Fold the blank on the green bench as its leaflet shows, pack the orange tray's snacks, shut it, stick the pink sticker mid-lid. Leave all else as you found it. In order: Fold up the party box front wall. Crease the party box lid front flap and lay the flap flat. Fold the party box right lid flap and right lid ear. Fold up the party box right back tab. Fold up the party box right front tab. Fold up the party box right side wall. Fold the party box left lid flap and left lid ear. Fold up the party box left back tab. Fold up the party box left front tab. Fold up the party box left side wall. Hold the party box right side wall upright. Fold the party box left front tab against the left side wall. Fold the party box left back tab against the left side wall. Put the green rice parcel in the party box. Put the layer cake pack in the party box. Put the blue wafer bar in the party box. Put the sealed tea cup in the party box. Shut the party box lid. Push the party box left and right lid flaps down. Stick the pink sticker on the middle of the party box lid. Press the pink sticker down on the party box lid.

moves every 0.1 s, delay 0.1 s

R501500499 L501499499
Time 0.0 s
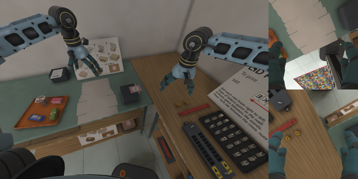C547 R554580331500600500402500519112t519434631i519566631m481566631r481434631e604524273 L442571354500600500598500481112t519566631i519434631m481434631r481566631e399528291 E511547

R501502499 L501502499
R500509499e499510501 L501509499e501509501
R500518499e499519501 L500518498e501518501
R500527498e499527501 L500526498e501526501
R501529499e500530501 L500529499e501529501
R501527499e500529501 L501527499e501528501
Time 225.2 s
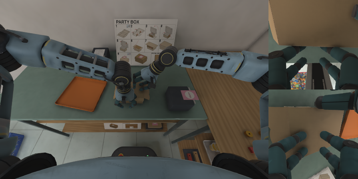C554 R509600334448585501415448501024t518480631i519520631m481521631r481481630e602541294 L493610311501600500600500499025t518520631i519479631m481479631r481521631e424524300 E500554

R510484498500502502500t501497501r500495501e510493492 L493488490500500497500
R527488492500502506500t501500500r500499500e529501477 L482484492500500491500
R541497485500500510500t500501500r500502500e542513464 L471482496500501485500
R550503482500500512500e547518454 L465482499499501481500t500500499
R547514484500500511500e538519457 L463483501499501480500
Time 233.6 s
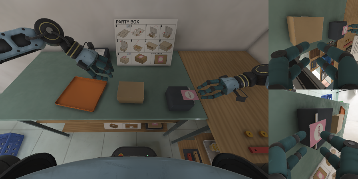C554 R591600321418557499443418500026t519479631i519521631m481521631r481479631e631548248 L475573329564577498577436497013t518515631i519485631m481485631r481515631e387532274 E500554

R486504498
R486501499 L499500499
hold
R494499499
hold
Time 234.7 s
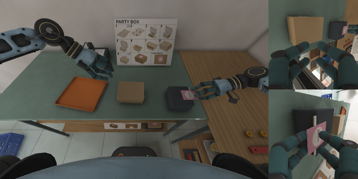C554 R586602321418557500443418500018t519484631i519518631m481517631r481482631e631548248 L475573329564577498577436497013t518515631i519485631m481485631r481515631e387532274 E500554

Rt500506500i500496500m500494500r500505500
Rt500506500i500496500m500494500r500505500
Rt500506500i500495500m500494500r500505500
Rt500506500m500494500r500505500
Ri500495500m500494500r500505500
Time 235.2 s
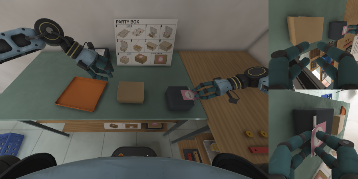C554 R586602321418557500443418500003t519492632i519512631m481509631r481489631e631548248 L475573329564577498577436497013t518515631i519485631m481485631r481515631e387532274 E500554

Ri500495500r500505500
Rt500504498i500495498m500494497r500505498
Rt500512493i500484492m500482490r500516491
Rt500520488i500475484m500472481r500525483
Rt500521487i500472482m500470479r500527482
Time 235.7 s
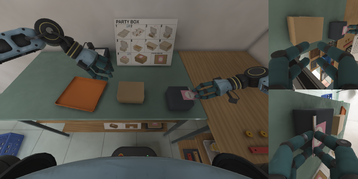C554 R586602321418557500443418500000t519495631i519508631m481506631r481494630e631548248 L475573329564577498577436497013t518515631i519485631m481485631r481515631e387532274 E500554

hold
R501498499
R500496499m500471480
R500493499
R499491499t499519489
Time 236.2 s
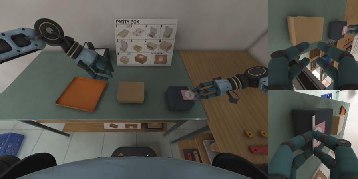C554 R586601321418557500443418500000t519497630i519507630m481505631r481495630e631548247 L475573329564577498577436497013t518515631i519485631m481485631r481515631e388532274 E500554

R498489499
R496487499
R494486499
R494486499
R492483499
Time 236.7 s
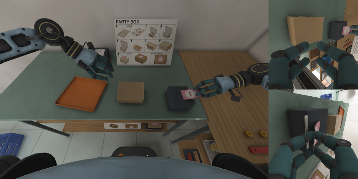C554 R585597321418557500443418500000t519497630i519507630m481505631r481495630e631547247 L475573329564577498577436497013t518515631i519485631m481485631r481515631e387532274 E500554

R489478499
R488470499
R488463499
R491465499
R494476499
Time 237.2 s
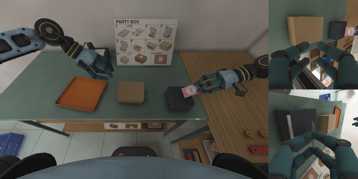C554 R581586321418558500442418500000t519497630i519507630m481505631r481495630e631546245 L475573329564577498577436497013t518515631i519485631m481485631r481515631e387532274 E500554

hold
hold
hold
hold
R484501515500506500500
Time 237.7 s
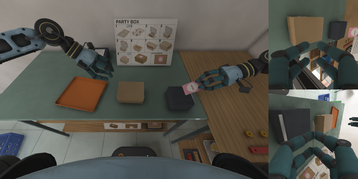C554 R580582321418557500443418500000t519497630i519507630m481505631r481495630e631546245 L475573329564577498577436497013t518515631i519485631m481485631r481515631e387532274 E500554

R470502531500512500500t500518489i500473482m500470479
R458503543500517500500
R454504548501519500500
R453504549501520500500
R454503546501520500500
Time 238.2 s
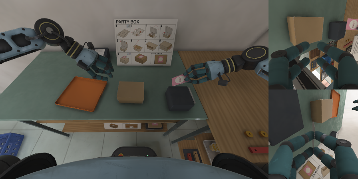C554 R567583335419558513443418510000t519497630i519507630m481505631r481495630e630546252 L475573329564577498577436497013t518515631i519485631m481485631r481515631e387532274 E500554

R458502533501522500500
R462501517501524500500e499496507
R465499505501525500500
R467498498501525500500
R467498497501525501500
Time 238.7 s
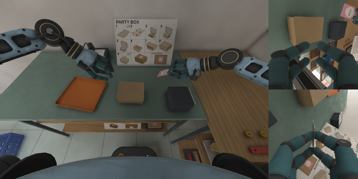C554 R552585346428559537448419528000t519497630i519507630m481505631r481495630e628546259 L475574329564577498577436497013t518515631i519485631m481485631r481515631e387533274 E500554

R467499497501525501500
R466498496501524501500t500517490r500525484
R465497496501524501500
R466497496502524501500e487496529
R466497498502525501500
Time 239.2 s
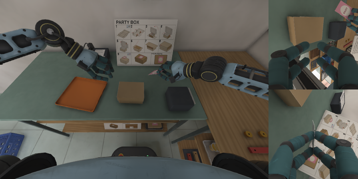C554 R539586346445559559460419544000t519497630i519507630m481505631r481495630e627545263 L475574329564577498577436497013t518515631i519485631m481485631r481515631e387533274 E500554

R467496499502525501500
R467496499502525501500
R467497499502526501500
R466498496501525501500
R462501486501524500500e445503555
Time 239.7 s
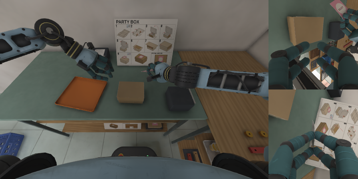C554 R526585346468558575477419554000t519497630i519507630m481505631r481495630e618544279 L475573329564577498577436497013t518515631i519485631m481485631r481515631e388532274 E500554

R458503476501522500500e436504553
R454506467501521500500e426504550
R453508463501520500500
R453508462500519500500
R455508463500518499500
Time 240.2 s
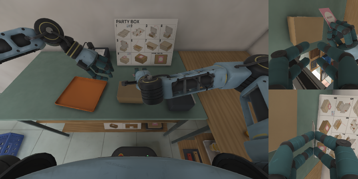C554 R509586337491557581495418557000t519497630i519507630m481505631r481495630e592546300 L475573329564577498577436497013t518515631i519485631m481485631r481515631e388532274 E500554

R468506472500513499500
R482503483
hold
hold
hold
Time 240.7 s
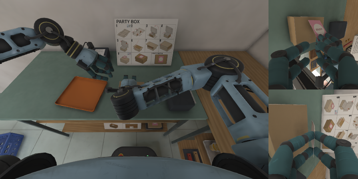C554 R499588328503557582502418557000t519497630i519507630m481505631r481495630e570550306 L475573329564577498577436497013t518515631i519485631m481485631r481515631e388532274 E500554

hold
hold
hold
L502499499
L502499499500501500500
hold
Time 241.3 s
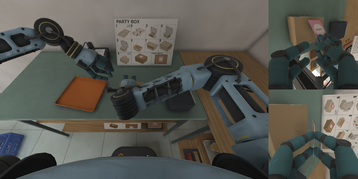C554 R499588328503558582502418558000t519497630i519507630m481505631r481495630e570550306 L475573329564577498577436497013t518515631i519485631m481485631r481515631e388532274 E500554

hold
L501499499500500500500
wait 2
R501503499500501500500 L511505508502500500500
R501506499t500516491i500472481 L521511517504500500500
R500509498500502500500 L529515525505500500500
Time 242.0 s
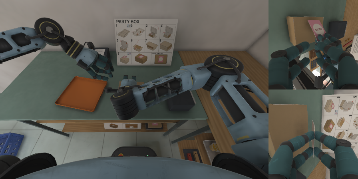C554 R499589328504558582502418558000t519497630i519507630m481505631r481495630e570550306 L476573330564576498576436496013t518515631i519485631m481485631r481515631e389532275 E500554

R500510498 L532517527506500500500
R500510498 L532517528506500500500
R500509497500501500500 L531518526506500499500
R500510495 L527518519
R500511493 L523519510
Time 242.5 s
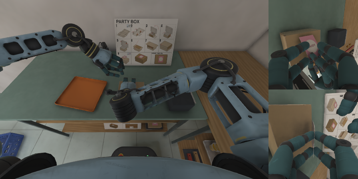C554 R499593328505558582503418558000t519497630i519507630m481505631r481495630e568553306 L487580341565576502576436492013t518515631i519485631m481485631r481515631e397533286 E500554

R500512492 L519519502502499500500e512502511
R500513491 L517520499
R500513491e497503500 L516520498
R501512491 L516521498
R501508494 L516525499
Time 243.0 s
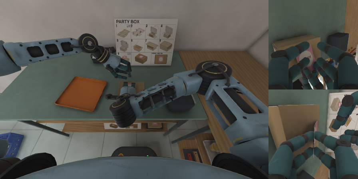C554 R499598325506558581503418558000t519497630i519507630m481505631r481495630e566556306 L495588343565576504576436490013t518515631i519485631m481485631r481515631e403534291 E500554

L515528498
L511526498
L506521498
R500500499 L503516498
Rm499470478 L501513499
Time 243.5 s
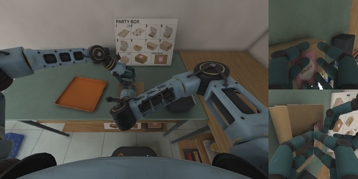C554 R499600324505558581503418558000t519497630i519507630m481505631r481495630e566556305 L500599343565576504576436490013t518515631i519485631m481485631r481515631e406538294 E500554

L501509499
Lm500496502
Lm500493503
R501499499501500501500 Lm500490504
Lm500488504
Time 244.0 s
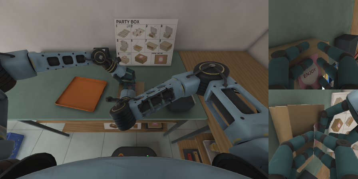C554 R499600324506558581503418558000t519497630i519507630m481505631r481495630e566556306 L500602343565576505576436490013t518515631i519485631m481492628r481515631e407539295 E500554

Lm500487505
Lm500485505
Lm500484506
Lm500483506
Lm500481506
Rt500509496i500485492m500483491r500513493 Lm500480506
Rt499500500i500501500m500499500r500501500 Lm500479506
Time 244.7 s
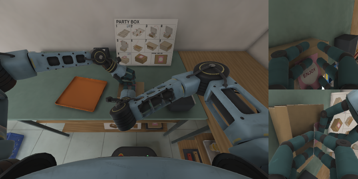C554 R499600324506557582504418557000t519497630i519507630m481505631r481495630e566556306 L500601343565576504576436491013t518515631i519485631m481491629r481515631e407539295 E500554

R500498499t500498500i500502500m500502500r500498500 Lm500478506
Rt500496500i500504500m500504500r500496500 Lm500477505
R500497500t500490499i500509500m500509499r500491500 Lm500476505
Rt500489500i500508501r500489501 Lm500475505
R501497497498500500500t500489500i500504501m500506500r500489501 Lm500474505
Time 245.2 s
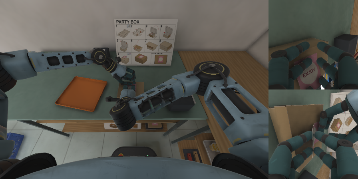C554 R498600324506557582504418557004t519491631i519511630m481509631r481491630e566556306 L500601343565576504576436491013t518515631i519485631m481490629r481515631e407539295 E500554

R500498493494500500500t500493500r500491501 Lm500473505
R500498489491500500500r500494500 Lm500472505
R500497486489500501500t500504498i500495498m500495498r500505498e502498500 Lm500471505
R500497484489500501500t500512496i500486494m500486494r500518493e502494501 Lm500470505
R499497484488500501500t500518493i500477488m500476488r500528487e500491501 Lm500469505
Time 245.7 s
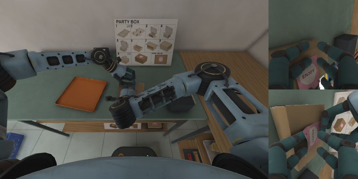C554 R499599322506563577504423563018t518481631i519515631m481515631r481480631e566556306 L500601343565576504576436491013t518515631i519485631m481490629r481515631e407539295 E500554

R499498484488499500500t500518492i500475486m500475486r500528485e501492501 Lm500468505
R499498486488500500500t500508497i500487493m500487493r500514494e501493501 Lm500472505
R500499490490500500500t500501501i500496498m500495498r500505499e502493501
Rt500496502i500502501m500501501r500498501 Lm500472505
Rt500495503i500505502m500503502r500496502 Lm500471505
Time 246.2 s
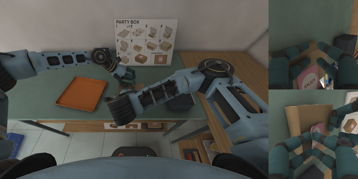C554 R498599317505575566504433574000t519492627i519504627m481505627r481493627e566553307 L500601344565576504576436491013t518515631i519485631m481488630r481515631e407539295 E500554

R500500499t500495502i500506502m500504501r500495502 Lm500470505
Ri500506503m500505502
Rr500497501 Lm500469505
Rt500499500i500504501m500504501r500497501
Rt500498500i500503501m500503501r500496501 Lm500468505
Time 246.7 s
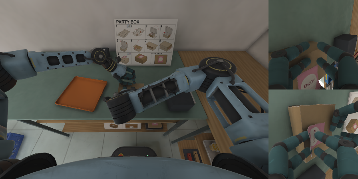C554 R498599316505576565504435576008t519486630i519511629m481510629r481489629e566552307 L500601344565576504576436491013t518515631i519485631m481487630r481515631e407539295 E500554

Ri500503501m500503501
R500501501 Lm500467505
Rt500502500i500498500m500499500r500501500
Ri500498499 Lm500466505
Ri500497499m500497499r500503500
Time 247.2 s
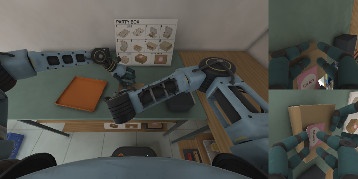C554 R498599316505576565504435576013t519484630i519514630m481513630r481486630e566552307 L500601344565576504576435491013t518515631i519485631m481487630r481515631e407539295 E500554

R501500500t500502499
Ri500498500r500503500 Lm500466504
Rt500502500m500498500 Lm500465504
Ri500498500
R500499500i500498499m500498500e500492501 Lm500464504
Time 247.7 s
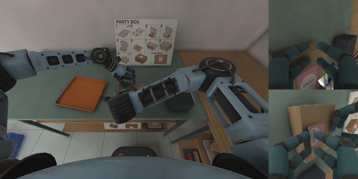C554 R498599316505576565504435576007t519487630i519510630m481510629r481489630e567553307 L500600344565576504576435491013t518515631i519485631m481487631r481515631e407539295 E500554

Rt500502499i500497499m500497499r500502499e499489501
Rr500503499e498486501
R501499500t500502500 Lm500463503
R501499500m500499500e500486501
R501499500m500499500e501487501
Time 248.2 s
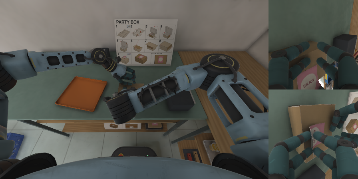C554 R498599316505576565504435576002t519490629i519508629m481507629r481491629e566549307 L500601344565576504576435491013t518515631i519485631m481487631r481515631e407540295 E500554

R500497500i500499500m500498500e498486500 Lm500462503
R501491501t500501500i500498500m500497500r500503500e501487500 L502502499
R501486502t500502499i500496499m500496499r500504499e500480499 L504497499
R501481504i500496498m500495498r500505498e501474498 L505493499m500462503
R500479504t500503499i500496499r500505498 L503489498
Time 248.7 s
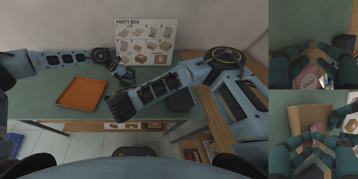C554 R498597316505576565504435576000t519491630i519506629m481506629r481492630e566543307 L501600344565576504576435491013t518515631i519485631m481484631r481515631e407539295 E500554

R500480504504500500500i500496498m500494497 L490482493500500500500m500469501
R500483505508500500500 L475474487498500500500m500474500e479488483
R500485505511500500500i500495498r500506498e493482497 L465468482497500500500m500479499
R500487506513500500500m500494497e492476496 L460463479496500500500m500498500
R501494508512500499500t500503499e492481497 L459462478496500501500m500520500
